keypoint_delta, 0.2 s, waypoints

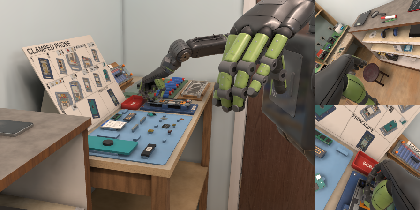R -19 361 1243, 0 100 -2, -93 0 36, 1, tips 18 34 106, 19 57 108, 6 45 64, -10 42 57, -21 41 52. L 127 110 429, 0 100 -1, 81 1 59, 96, tips 15 12 123, 21 -106 124, 4 -106 125, -13 -107 122, -28 -104 102. Base. Camera 388, 0 29 96, 100 -1 0

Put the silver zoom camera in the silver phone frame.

R500500500t500499500i500501500m500500500r500500500l501499501 L500500500 B500500500
